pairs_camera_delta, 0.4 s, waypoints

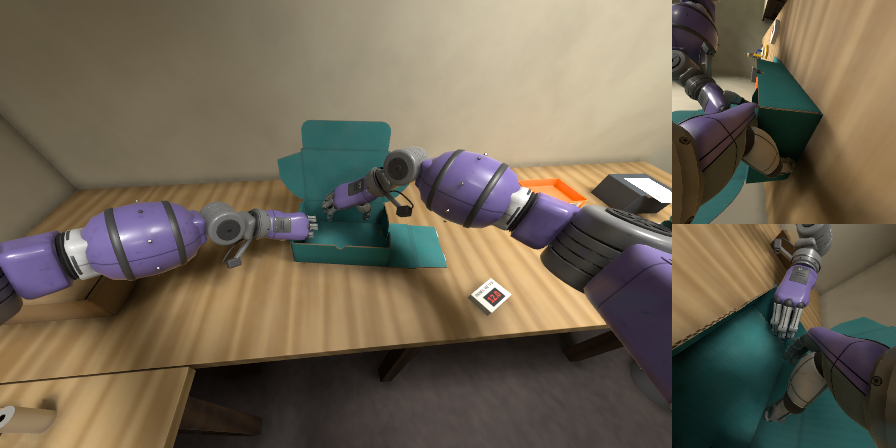R 32 -21 604, 1 41 91, -100 -2 2, 79, tips 15 0 124, 21 94 126, 4 94 125, -13 94 122. L -92 20 609, 11 4 99, -99 1 11, 13, tips 16 -32 125, 21 -60 125, 4 -60 126, -13 -61 122. Base. Head 0 46. Camera 474, 0 -69 -72

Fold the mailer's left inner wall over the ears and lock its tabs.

R: position x=+0 y=+0 z=+0 rotation rx=-0.6 ry=+0.0 rz=+0.0 grip=-1 thumb thumb_x=+0 thumb_y=+1 thumb_z=+0 index index_x=+0 index_y=-1 index_z=+0 middle middle_x=+0 middle_y=-1 middle_z=+0 ring ring_x=+0 ring_y=+0 ring_z=+0 | L: position x=-1 y=-4 z=+5 rotation rx=+6.9 ry=+0.2 rz=-0.4 grip=-7 thumb thumb_x=-1 thumb_y=-7 thumb_z=-2 index index_x=+0 index_y=+0 index_z=+0 middle middle_x=+0 middle_y=+0 middle_z=+0 ring ring_x=+0 ring_y=+0 ring_z=+0 | base forward=+0 left=+0 turn_left=+0.0 | head pan=+0.1 tilt=+0.0
